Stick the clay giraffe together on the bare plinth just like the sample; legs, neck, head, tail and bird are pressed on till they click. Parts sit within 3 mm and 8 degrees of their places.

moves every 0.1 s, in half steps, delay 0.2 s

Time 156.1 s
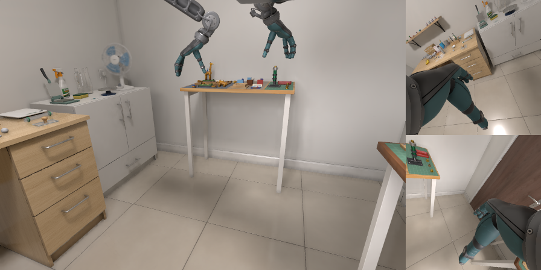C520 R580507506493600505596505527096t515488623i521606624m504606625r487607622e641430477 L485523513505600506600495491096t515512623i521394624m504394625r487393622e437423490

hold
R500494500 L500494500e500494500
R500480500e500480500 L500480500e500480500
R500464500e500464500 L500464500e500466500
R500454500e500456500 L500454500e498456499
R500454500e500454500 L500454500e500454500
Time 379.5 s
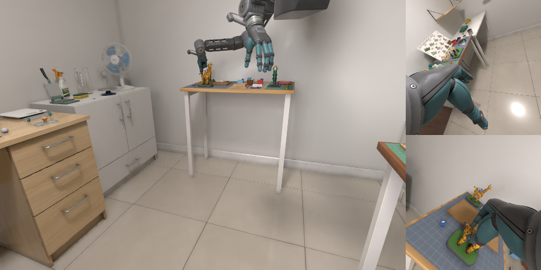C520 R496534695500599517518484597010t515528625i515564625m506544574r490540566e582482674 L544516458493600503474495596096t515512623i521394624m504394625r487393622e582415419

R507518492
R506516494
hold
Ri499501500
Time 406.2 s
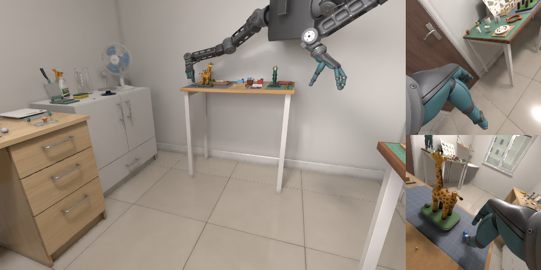C520 R479553709519597486489488401019t515523624i515571626m506544574r490540566e553490723 L633541497492600499427495569096t515512623i521394624m504394625r487393622e684440484

R502496497510460522500
R501496498508466518500
R503500499506474513500
R501500498505482507500
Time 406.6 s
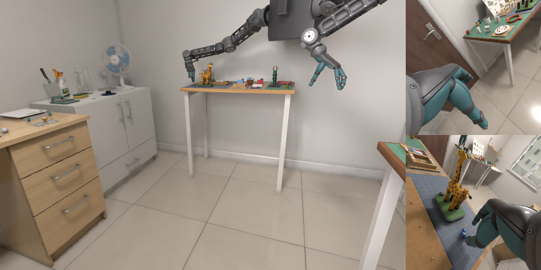C520 R478552709504600498521497402019t515523624i515571626m506544574r490540566e553487725 L633541497492600499427495569096t515512623i521394624m504394625r487393622e684440484

R500500500502492504500
R499498502501498503500
hold
R500500500
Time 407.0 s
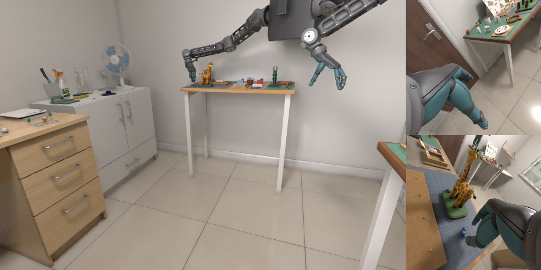C520 R478552709499600501531501405019t515523624i515571626m506544574r490540566e553487726 L633541497492600499427495569096t515512623i521394624m504394625r487393622e684440484

hold
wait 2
R504508500499496495500
R508516498498492492500
R509522496499490490500
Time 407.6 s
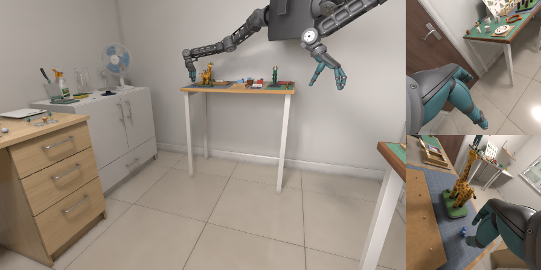C520 R478552709499600501531501405019t515523624i515571626m506544574r490540566e554487726 L633541497492600499427495569096t515512623i521394624m504394625r487393622e684440484

R511524497499490490500
R508524498498494492500
R505522499
R504518500500498500500
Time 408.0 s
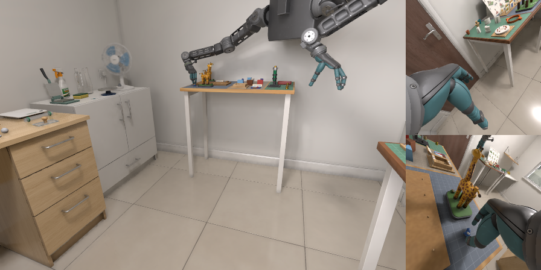C520 R480557708506600500538498407019t515523624i515571626m506544574r490540566e550488721 L633541497492600499427495569096t515512623i521394624m504394625r487393622e684440484

R502510501
R500506500
hold
R501504498
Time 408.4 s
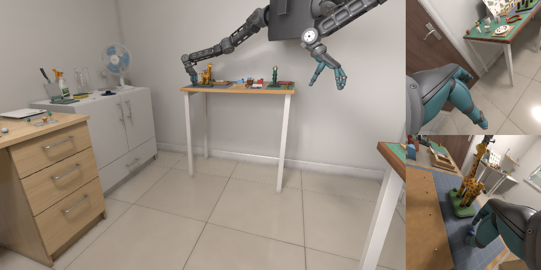C520 R481560708507600499539496408019t515524624i515571626m506544574r490540566e549490719 L633541497492600499427495569096t515512623i521394624m504394625r487393622e684440484

hold
Rt499499501
hold
Rt499498501
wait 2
Rt499505500i500494500
hold
Rt499506500i500493500
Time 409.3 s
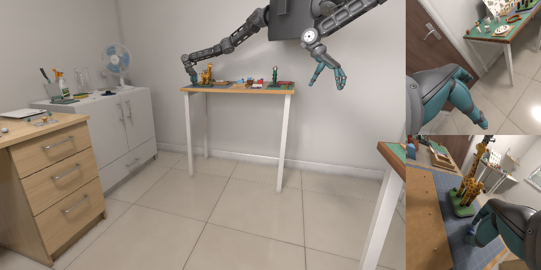C520 R481560708507600500539497408018t516524625i515571626m506544574r490540566e549490719 L633541497492600499427495569096t515512623i521394624m504394625r487393622e684440484

Rt500506500i501493500
Rt500506500i501493500
Rt500507499i501493499
Rt499505499i500496499
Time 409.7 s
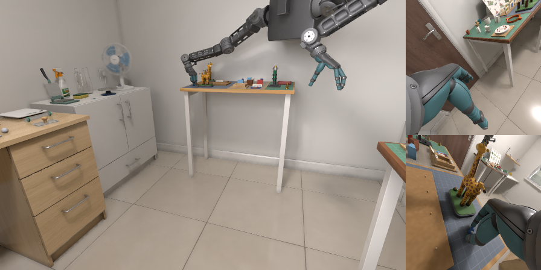C520 R481560709507600500539497408011t515527625i515563626m506544574r490540566e549490719 L633541498492600499427495569096t515512623i521394624m504394625r487393622e684440484

Rt500509497i501493497m500500498r500500498
Rt500510497i501492497m500500497r500500497
Rt500511497i501492498m500500497
Rm500500497r500500497
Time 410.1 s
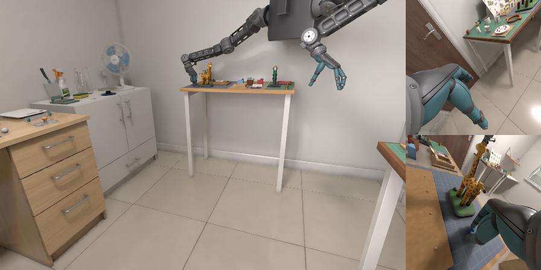C520 R481560709507600500539497408008t515528625i516560626m506544574r490540565e549490719 L633541498492600499427495569096t515512623i521394624m504394625r487393622e684440484

Rm500500497r500500497
Rm500500497
Rm500500497r500500497
hold
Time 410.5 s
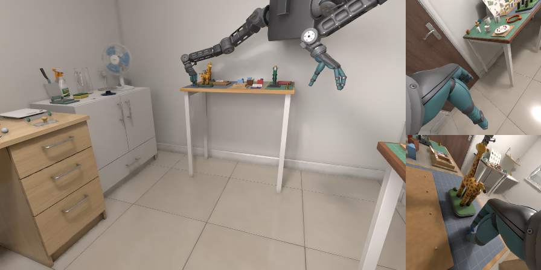C520 R481560709507600500539497408008t515529625i516559626m506544570r490540561e549490719 L633541498492600499427495569096t515512623i521394624m504394625r487393622e684440484

Rt501511498m500500497r500501498
hold
hold
Rm500500499r500501499
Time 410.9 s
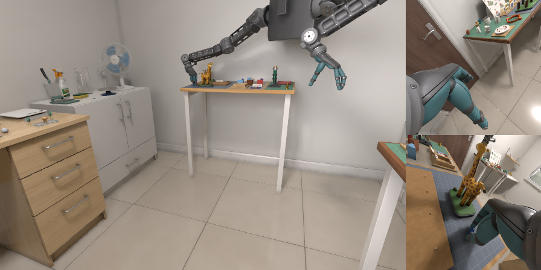C520 R481560709507600500539497408008t515529625i516559626m507544566r490541558e549490719 L633541498492600499427495569096t515512623i521394624m504394625r487393622e684440484

hold
hold
R504500498
R503496499
R498486503500502500500
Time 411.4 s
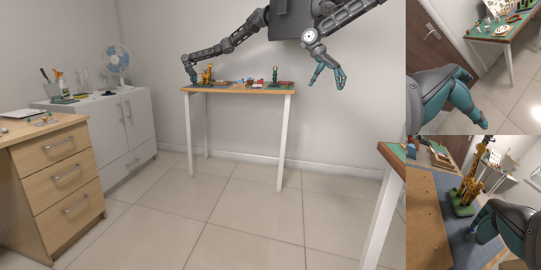C520 R481560709507600500539497408008t515529625i516559626m507544565r490542557e549490719 L633541498492600499427495569096t515512623i521394624m504394625r487393622e684440484

R494478510500508500500
R495482513500518500500
R499492513498526499500
R501496510498532499500
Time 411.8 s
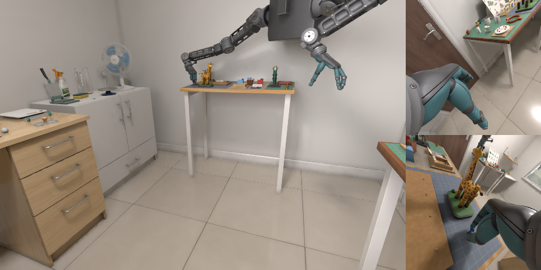C520 R480557710507600499535497406007t515530625i515560626m507544565r490542557e549489721 L633541497492600499427495569096t515512623i521394624m504394625r487393622e684440484

R499494511500534500500
R499494511500534500500e533492530
R499494511500534500500
R500496512500532500500
